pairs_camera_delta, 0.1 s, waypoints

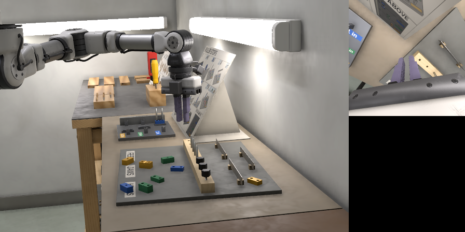R 25 4 1478, 5 98 21, 88 6 -48, 12. Base. Camera 404, -5 -98 -21

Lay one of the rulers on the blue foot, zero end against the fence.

position x=+37 y=+13 z=-56 rotation rx=-0.7 ry=-13.8 rz=-2.6 | base forward=+0 left=+0 turn_left=+0.0
